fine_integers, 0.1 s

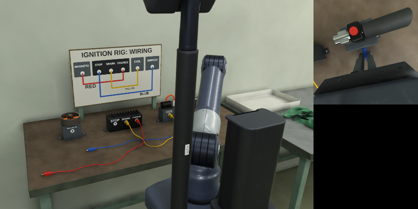R 605 -392 56, 35 0 -94, -2 -100 0, 12. Base. Camera -664 527 688, 84 -41 -37, -43 -90 2
60494,-39239,5592,-30892,261,-5604,1188,0,0,0

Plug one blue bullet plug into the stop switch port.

60292,-39249,5687,-30893,272,-5605,2788,8,-7,3
